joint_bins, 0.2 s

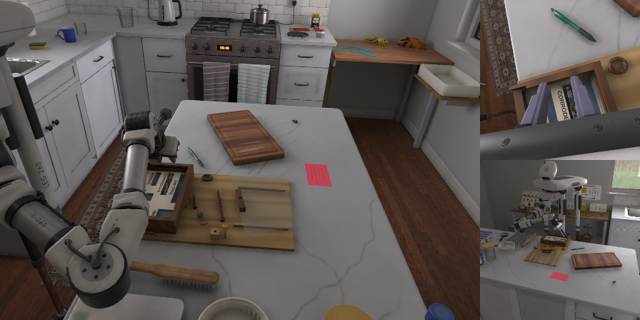R joints 8 74 -79 137 -103 72 14, 361 407 1012, -23 57 -79, 92 39 1, 32. Torso joints 688. Base. Camera 984 -237 1570, -42 73 -54, 86 51 3

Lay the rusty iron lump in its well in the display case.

128 128 128 128 128 128 128 73 128 101 149 114
